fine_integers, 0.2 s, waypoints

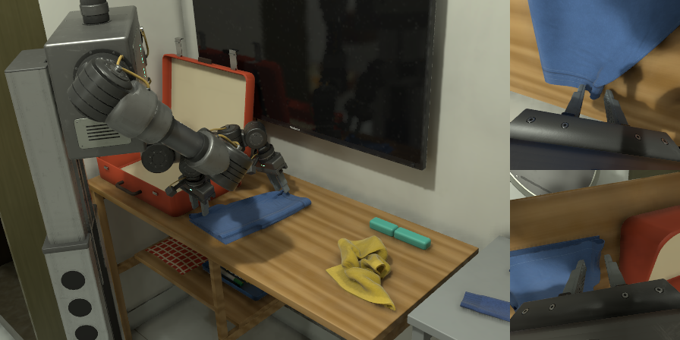R 231 189 802, 2 32 -95, -64 73 23, 35. L 501 271 795, 35 -2 -94, -50 84 -21, 35. Base. Camera 261 -1461 1727, 8 89 -44, 99 -12 -7
23100,18945,80183,-10171,27975,4531,3489,50119,27052,79540,-7895,26888,-1762,3516,0,0,0

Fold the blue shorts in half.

22526,19766,81478,-10121,27826,5477,3489,49246,28314,80798,-7914,26889,-1749,3516,5,0,-3
